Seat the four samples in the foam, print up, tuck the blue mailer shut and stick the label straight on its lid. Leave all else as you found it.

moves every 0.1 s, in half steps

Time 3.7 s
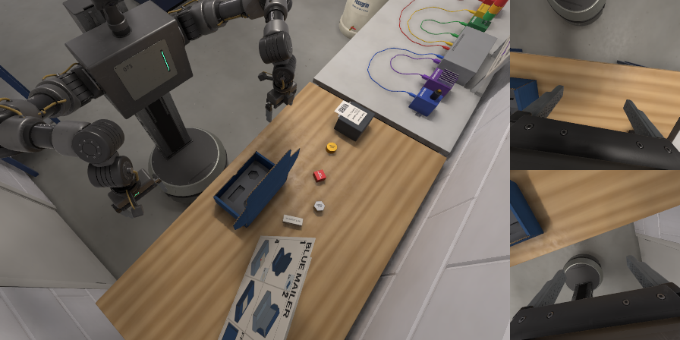C564 R414688315500600500428500431110e355616332 L521704414500600500572500569110e514629474

hold
R500498500 L500496500
R500490500e500490500 L500490500e500490500
R499480501e500480500 L500480500e500480500
R499470501e499470499 L499470501e500470500
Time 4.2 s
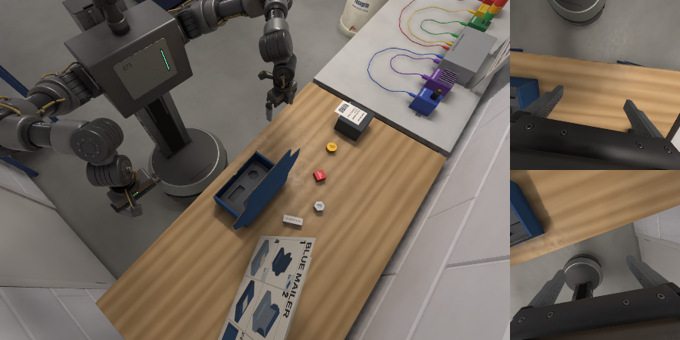C564 R414686315500600500428500431110e355613332 L521703414500600500572500569110e514627474

R499462501e500462500 L499462501e500462500
R500452500e501454501 L500454500e500456500
R500444500e501450504 L500446500e497450500
R500448500e501454504 L500448500e497452500
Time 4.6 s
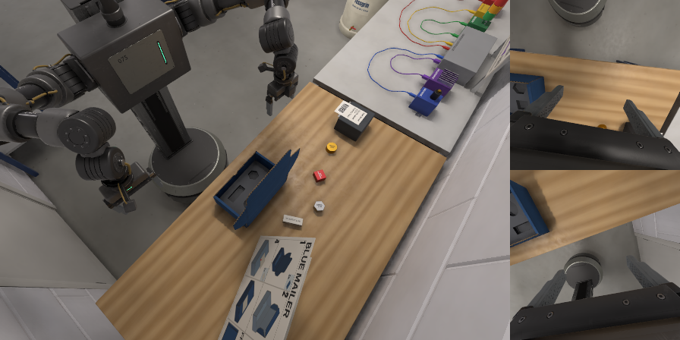C564 R414676315500600500428500431110e355605332 L521693414500600500572500569110e514618474

R500456500e500458500 L500456500e500458500
R500458500e500458500 L500456500e500458500
R500460500e500458500 L500458500e500458500
R500460500e500460500 L500460500e500460500
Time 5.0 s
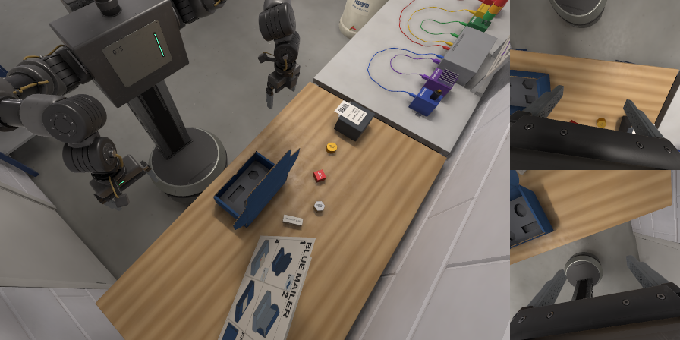C564 R414667315500600500428500431110e355596333 L521683414500600500572500569110e514609474

R500458500e500460500 L499460501e500460500
R500458500e500458500 L500458500e500458500
R500460500e500458500 L500460500e500458500
R500458500e500458500 L500458500e500458500
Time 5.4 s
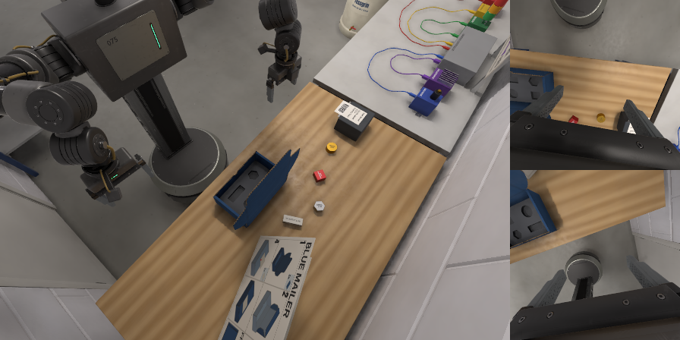C564 R414658315500600500428500431110e355587333 L521675414500600500572500569110e514600474

R500458500e500458500 L497458500e500458500
R500458500e499458499 L499458499e500460500
R499456501e500458500 L500456500e500458500
R499458501e500460500 L500458500e500460500
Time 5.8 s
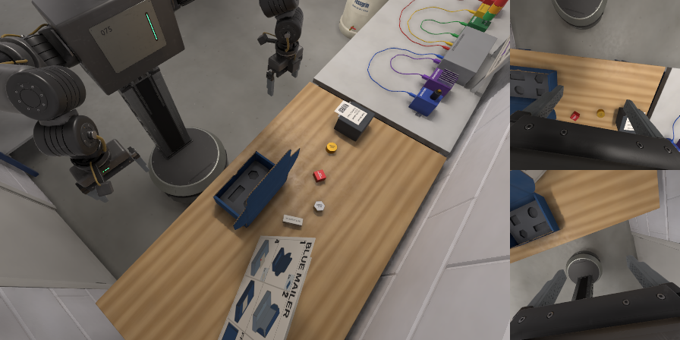C564 R414651315500600500428500431110e355578333 L521667414500600500572500569110e514592474

R500460500e500460500 L500460500e500460500
R500460500e500460500 L500460500e500460500
R500460500e500460500 L500460500e500458500
R500460500e500458500 L499460501e500458500
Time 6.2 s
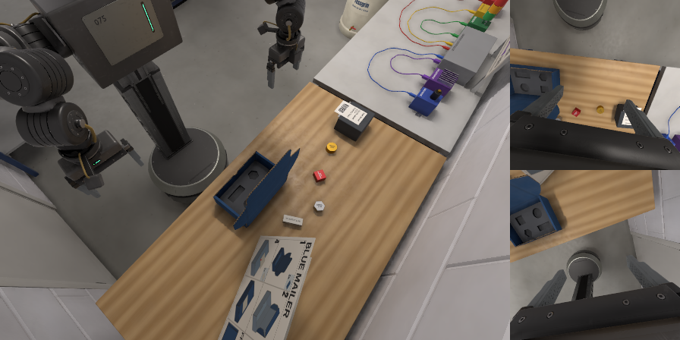C564 R414641315500600500428500431110e355570333 L521658414500600500572500569110e514583474

R500458500e500458500 L499458501e501458501
R500458500e500458500 L500458500e501458501
R500458500e499458499 L500458500e500458500
R499458501e499458499 L500458500e500458500
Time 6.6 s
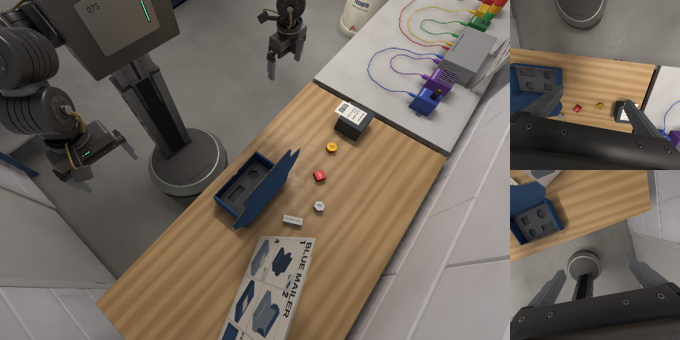C564 R414633315500600500428500431110e355561333 L521650414500600500572500569110e514574474

R499460501e499460499 L500460500e501460501
R500466500e500462497 L500466500e503462500
R500478500e499472496 L499478501e503472500
R500488500 L500488500
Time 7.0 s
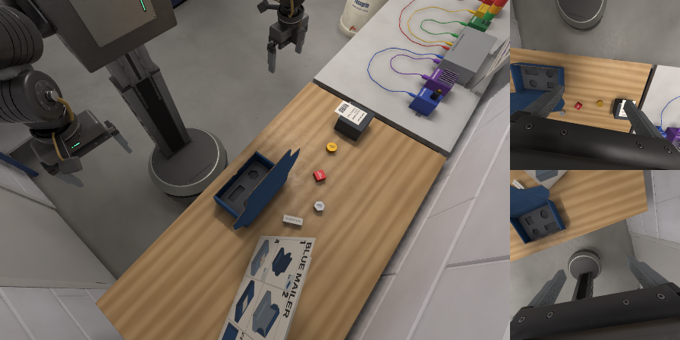C564 R414626315500600500428500431110e355554332 L521642414500600500572500569110e514567474

hold
hold
hold
hold
hold
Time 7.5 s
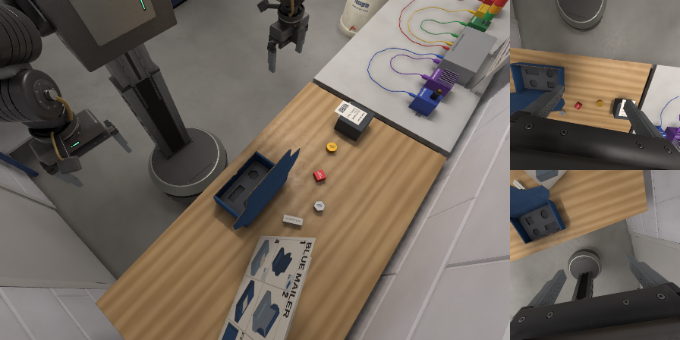C564 R414625315500600500428500431110e355553332 L521642414500600500572500569110e514566474

B507500497
B518500491
B531500484
L507506490 B541499478
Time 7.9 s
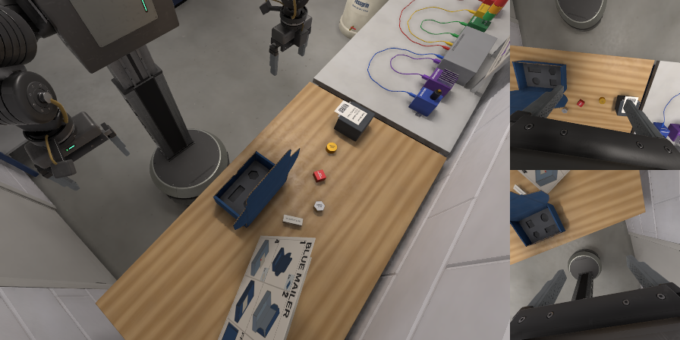C564 R414624312500600499427500432110e357553327 L523641409501600499574500568110e519566466

L507506487 B551499473
R501504490 B557498470
B560498469
R496498501 B561498469
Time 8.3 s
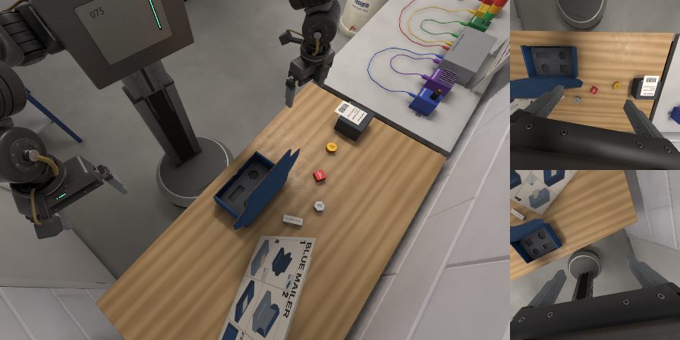C564 R416625288500600500420500439110e359553312 L534642375500600500580500560110e533566435

B559498472
B553499473
B544499478
R499498504 B533499483
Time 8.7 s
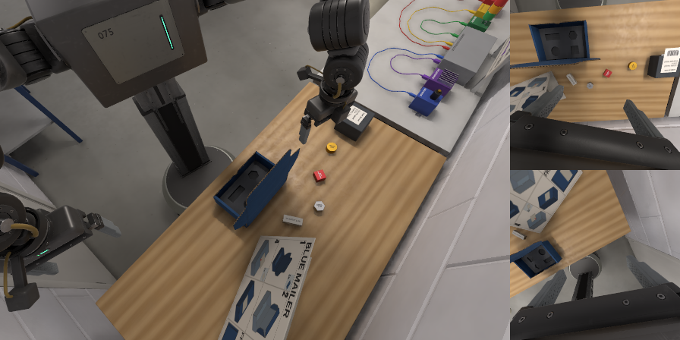C564 R417626267500600500416500446110e362553296 L541642345500600500584500554110e545566406

L496494510 B521500489
hold
L496494513
R499494510
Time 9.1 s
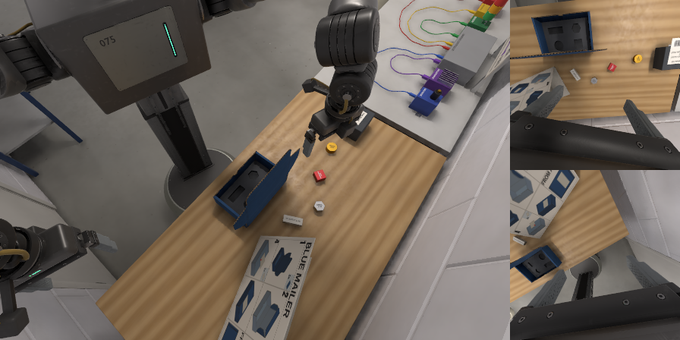C564 R417625263500600500415500447110e363553293 L542642339500600500585500553110e548566399

hold
hold
hold
hold
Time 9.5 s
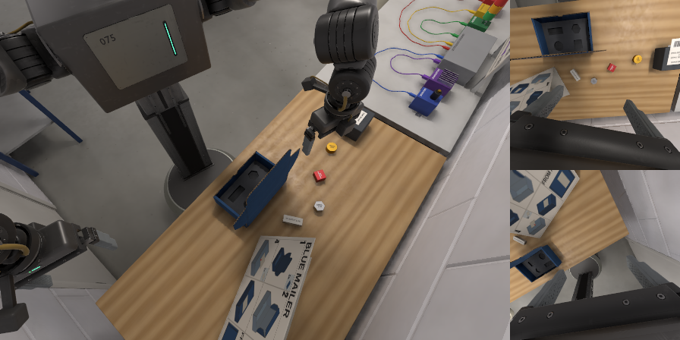C564 R417625263500600500415500447110e363553293 L542642339500600500585500553110e548566399

hold
hold
hold
L501502499500502500460
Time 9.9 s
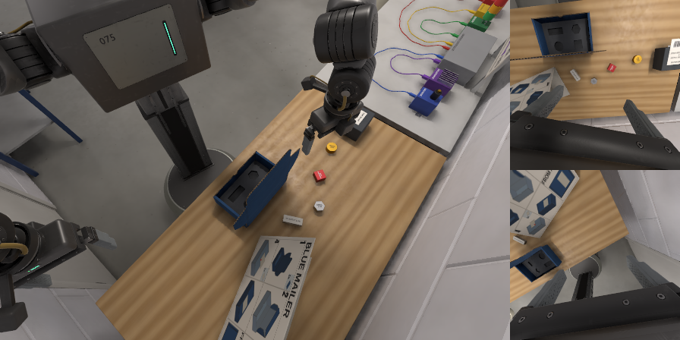C564 R417625264500600500415500447110e363553293 L542641340500600500585500553110e548566399

L503516494500518500460e497494500
L506532492499538499460e492486497
L509550489497560497460e492492494
L511564489496576496467e499510490
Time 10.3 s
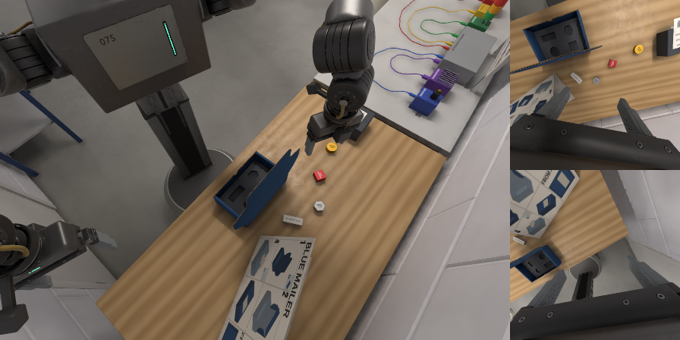C564 R417625264500600500415500447110e363553293 L543648338501600499595499530079e546565398

L514574486496586496500e509534486
L514576483496588496500
L516578482497590494500
L514576483499590493500e511550483
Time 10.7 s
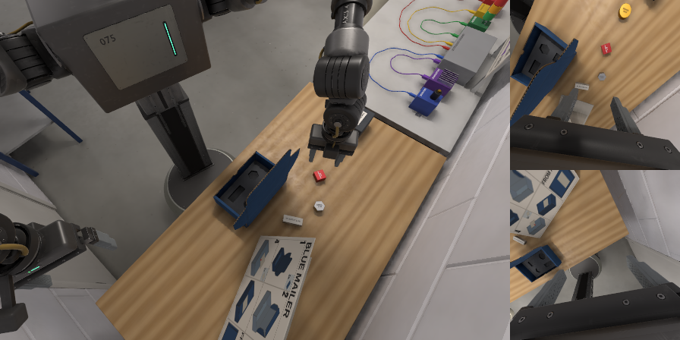C564 R417625264500600500415500447110e363553293 L546663334503600496595496468060e548572395

L513574485499590493500e511556483
L513574485499590493500e511558486
L514576483497590491500e507556485
L514576483499590490500e504550487
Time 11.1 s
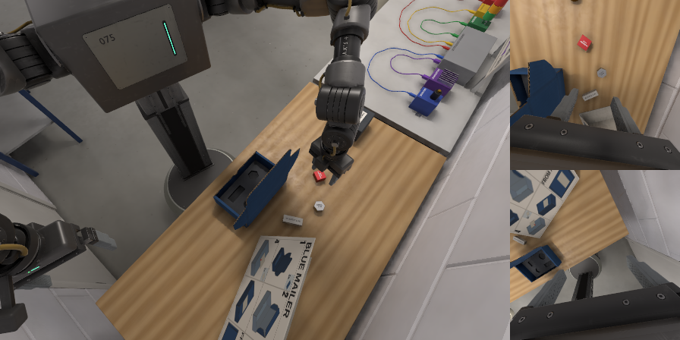C564 R417625264500600500415500447110e363553293 L549679331504600493556492418060e550584392

L516576485499590490500e502552484
L514576483500590489500e500552486
L513576485500590489500e497556483
L513576485499590487500e496562484
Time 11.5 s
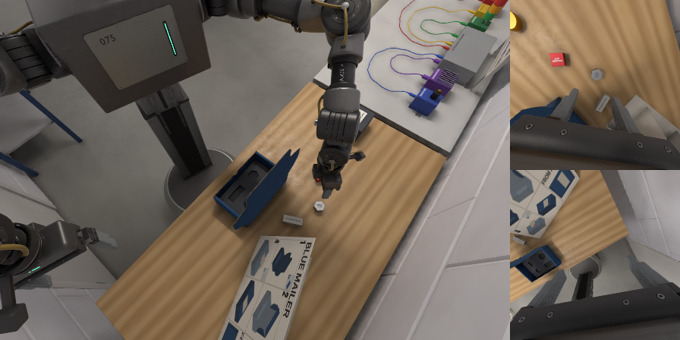C564 R417625264500600500415500447110e363553293 L552695328506599490495491401060e550595388

L514574483500590486500e493558484
L514574483500588486500e492558486
L513574485502586487500e490560484
L513572485502580487500e487558487
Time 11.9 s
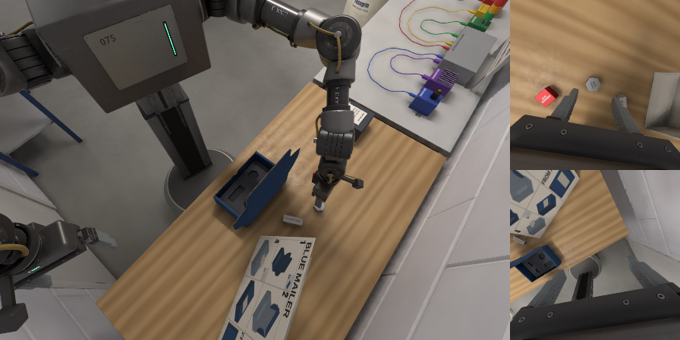C564 R417625264500600500415500447110e363553293 L555711324508599487437495423060e548607385

L509566489500562489500e489556489
L506552494500540492500e492548494
L503530497501520496500e493530499
hold
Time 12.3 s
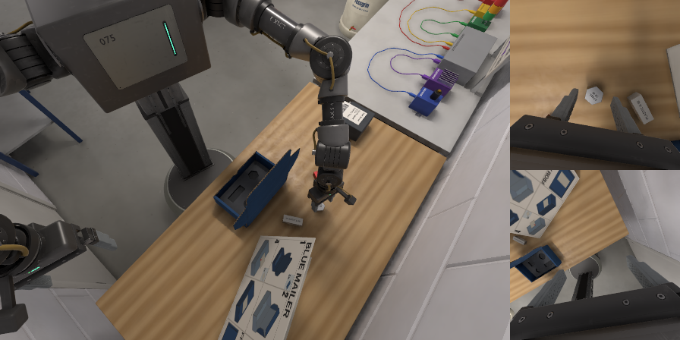C564 R417625264500600500415500447110e363553293 L556722322509599486415500447060e546617383

hold
hold
hold
L499510501
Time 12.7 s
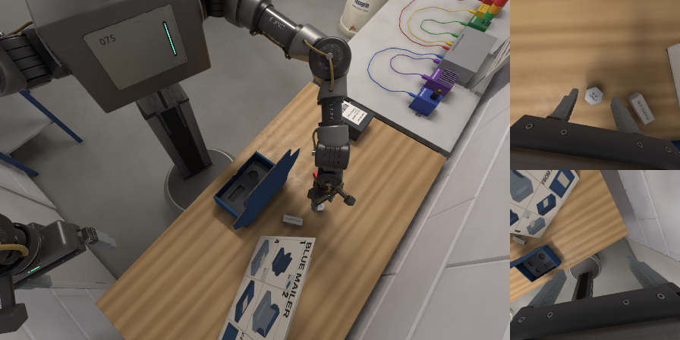C564 R417625264500600500415500447110e363553293 L556722322509599485415500448060e546617383

L499522501500498500500
L499530501
L500528500499496499500
L499528501
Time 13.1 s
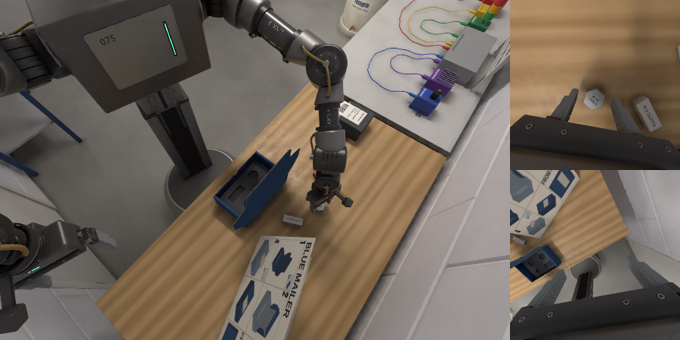C564 R417625264500600500415500447110e363553293 L556727322509598485416500446060e544621382

L497524503500498500500
L500514503
hold
L500500500
L500500500500500500464
hold
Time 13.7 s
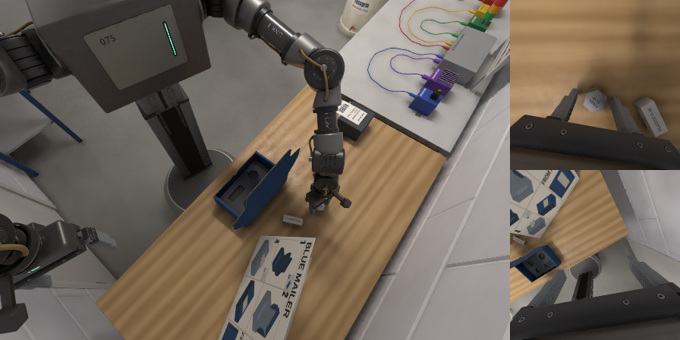C564 R417625264500600500415500447110e363553293 L556730323509599486416500446060e543624382

hold
hold
hold
hold
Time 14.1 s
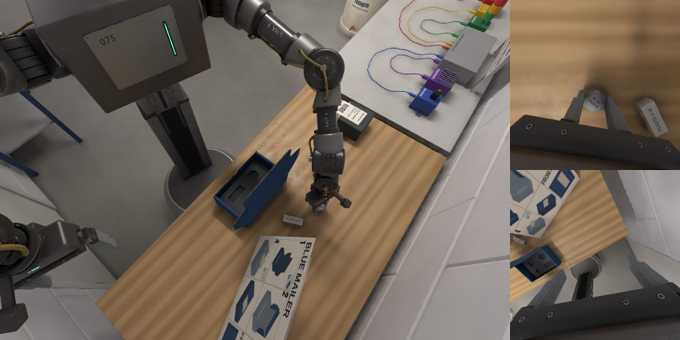C564 R417625264500600500415500447110e363553293 L556730323509599486416500446035e543624382

hold
hold
L499474504
L498446513
L501426538
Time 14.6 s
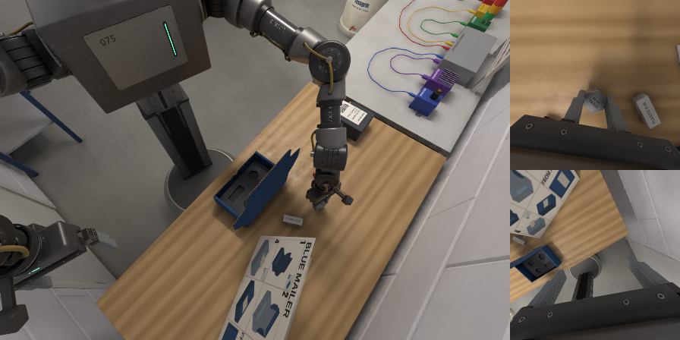C564 R417625263500600500415500447110e363553293 L556724324510598485416500446035e546620383

L501424569500502500500
L502432599500506500500
L500446617500506503500
L499456627500506503500e556472622
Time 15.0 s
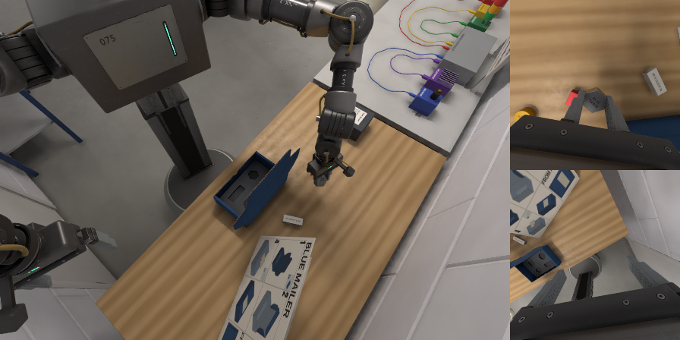C564 R417625264500600500415500447110e363553293 L556712342509598485415500448035e558608402

L492460626501506501500
L472464623500508500500
L450470617501508501500
L421480603501508501500
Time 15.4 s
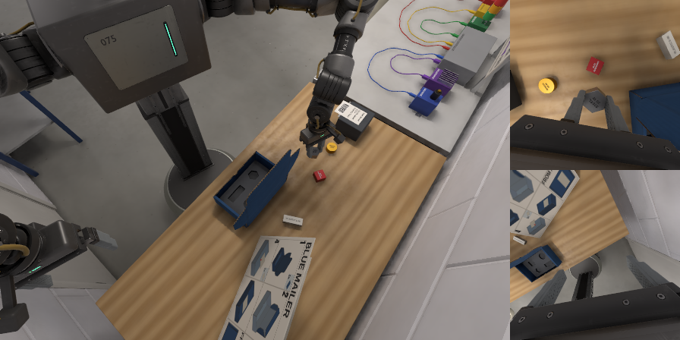C564 R417625264500600500415500447110e363553293 L549704369508598484412500453035e565604426

L402488583501508501500
Re499500499 L385496563503508500500e499502484
L377500540503508500500e489504435
L377500500500508500500e477504385
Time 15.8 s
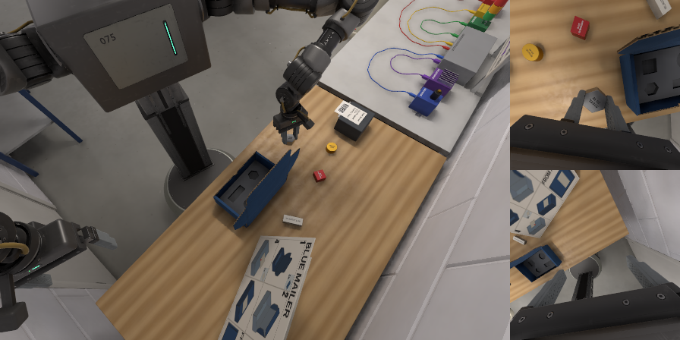C564 R417625264500600500415500447110e363553293 L529703380508598484410500457035e565604424

L380500464500508500500
L392500433501508501500
L402500412501508501500
L413510409500506500500
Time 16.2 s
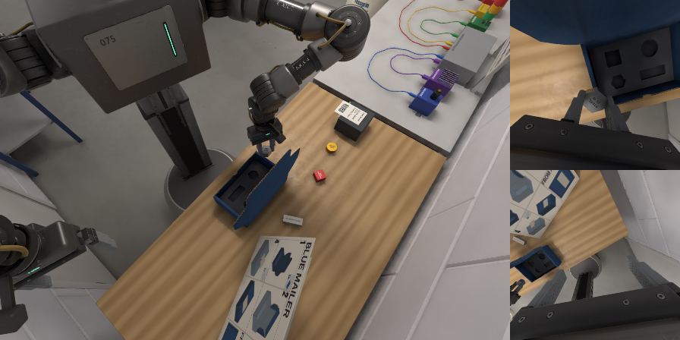C564 R417625263500600500415500447110e363553293 L504704365506599484407500463035e554605394

L424524417500504500500e424516395
L447548440500504500500
L469564466
L489568489
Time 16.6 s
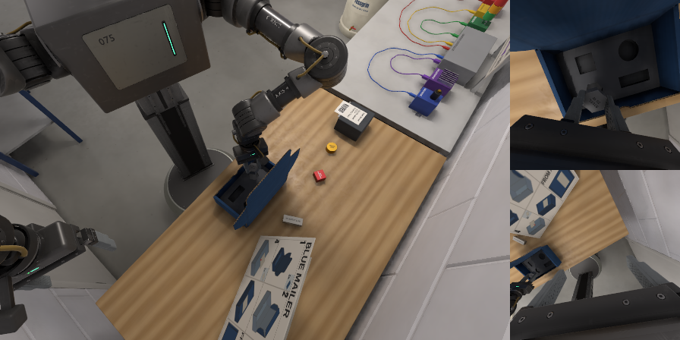C564 R417625263500600500415500447110e363553293 L494715354506599485406501465035e542613378

L500554497
L503530503
L501510501
L499500501
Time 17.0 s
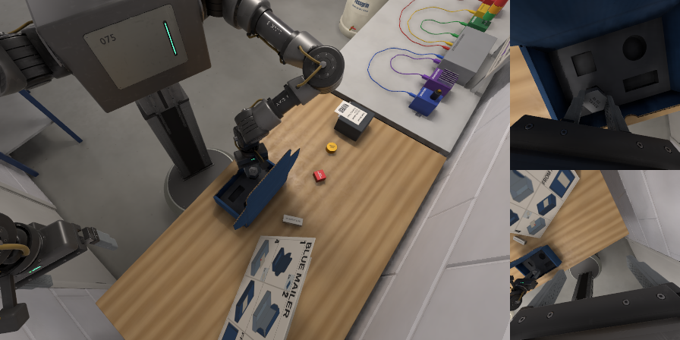C564 R417625264500600500415500447110e363553293 L495720354506599484406500465035e541620378

hold
hold
L501506501
L501512501500498500500
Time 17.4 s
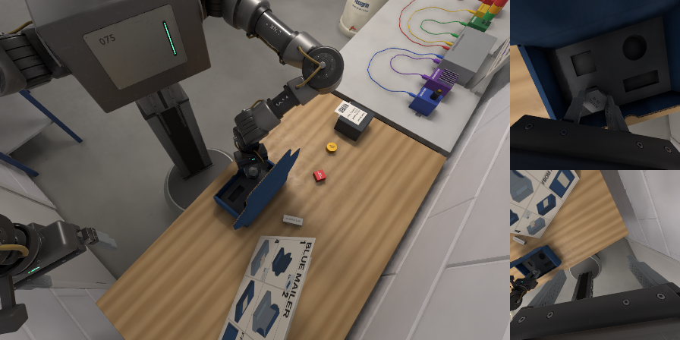C564 R417625264500600500415500447110e363553293 L494721354506599484406500465035e541620378

L500514503
L500512500
L500514500
L500516500
